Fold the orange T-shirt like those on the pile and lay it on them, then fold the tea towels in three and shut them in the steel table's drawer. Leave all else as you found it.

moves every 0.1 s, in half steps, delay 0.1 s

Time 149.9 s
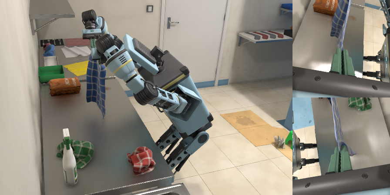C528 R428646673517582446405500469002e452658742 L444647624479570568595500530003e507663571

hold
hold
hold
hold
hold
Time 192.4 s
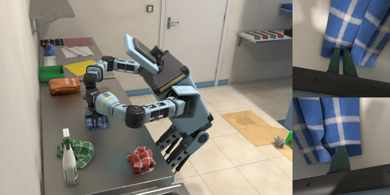C528 R420748678499600500405499469000e439696752 L434749620499600505595500530017e494697570

R508504504 L510504502
R508504504500500500525 L510502502500500500509
R511504504 L508502504
R511504504500500500509 L508504504500500500509
R508504504 L510504502
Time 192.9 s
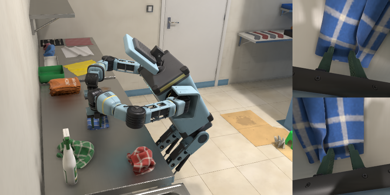C528 R422748679499600500405499469041e439696753 L436749621499600505595500530042e495697568

R508502504502500499510 L510504502502500499509
R510504502 L510504502
R510504502500500500509 L510504502500500500509
R509504505 L510504502
R509504505500500500509 L508504504500500500509
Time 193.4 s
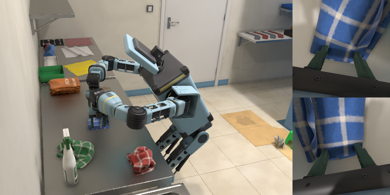C528 R425748680499600500405499469060e439696754 L439749622498600505596500530059e496697567

R510504502 L508504504
R510504502 L507504502
L506504501
hold
hold
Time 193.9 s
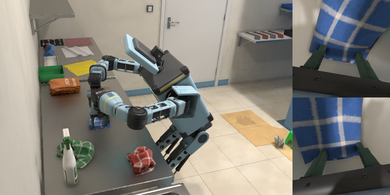C528 R426748680499600500405499469068e439696755 L440749622498600505596500529068e497697567

hold
R505504503 L508504504499498498500
R515502506500498500500 L521504506499496498500
R523502509500496500500 L532502510500496500500
R529504510500496500500 L537502511502496499500
R532504510500494500500 L543504511502494499500
